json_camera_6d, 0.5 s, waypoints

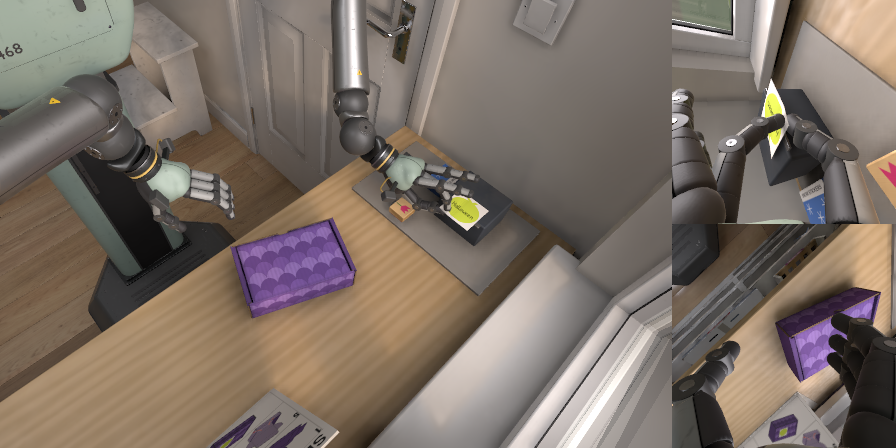R -254 -17 839, 39 51 77, 90 -37 -22, 93, tips 0 -56 145, 23 55 147, 0 54 147, -23 55 147. L 227 -37 932, 78 61 12, -44 40 80, 0, tips 0 8 144, 23 -91 138, 0 -6 146, -23 -92 138. Base. Camera 1608, 5 -56 -83
{"right": {"position": [-0.254, -0.017, 0.839], "rotation": [-0.177, -0.778, 0.603, 0.903, -0.372, -0.215], "gripper": 0.093, "thumb": [0.000, -0.056, 0.145], "index": [0.023, 0.055, 0.147], "middle": [0.000, 0.054, 0.147], "ring": [-0.023, 0.055, 0.147]}, "left": {"position": [0.227, -0.037, 0.932], "rotation": [-0.443, 0.679, -0.586, -0.442, 0.403, 0.801], "gripper": 0.000, "thumb": [0.000, 0.008, 0.144], "index": [0.023, -0.091, 0.138], "middle": [0.000, -0.006, 0.146], "ring": [-0.023, -0.092, 0.138]}, "base": [0.000, 0.000, 0.000]}

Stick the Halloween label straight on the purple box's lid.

{"right": {"position": [-0.254, -0.017, 0.839], "rotation": [-0.177, -0.777, 0.604, 0.903, -0.373, -0.215], "gripper": 0.093, "thumb": [0.000, -0.056, 0.145], "index": [0.023, 0.055, 0.147], "middle": [0.000, 0.054, 0.147], "ring": [-0.023, 0.055, 0.147]}, "left": {"position": [0.235, -0.049, 0.923], "rotation": [-0.355, 0.437, -0.827, -0.673, 0.494, 0.550], "gripper": 0.000, "thumb": [0.000, -0.003, 0.140], "index": [0.023, -0.078, 0.145], "middle": [0.000, 0.013, 0.136], "ring": [-0.023, -0.085, 0.142]}, "base": [0.000, 0.000, 0.000]}
